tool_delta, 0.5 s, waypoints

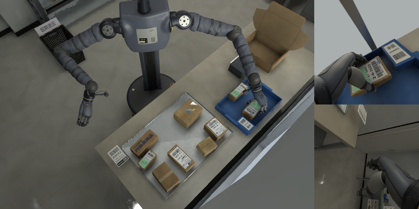R -518 1301 619, -58 80 -11, 19 0 -98, 83, tips 15 -3 124, 21 95 126, 4 96 125, -12 96 122, -28 97 106. L 568 1365 691, -10 99 -10, -70 1 72, 79, tips 15 6 125, 21 -90 126, 4 -85 126, -13 -85 122, -28 -89 109. Base. Camera 1426, -4 88 47, 100 4 0

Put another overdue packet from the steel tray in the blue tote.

R500500500499500499499t500500500i500500500m500500500r500500500l500500500 L500500494500500501477t500474502i500516499m500504499r501503500l500502501 B500500500
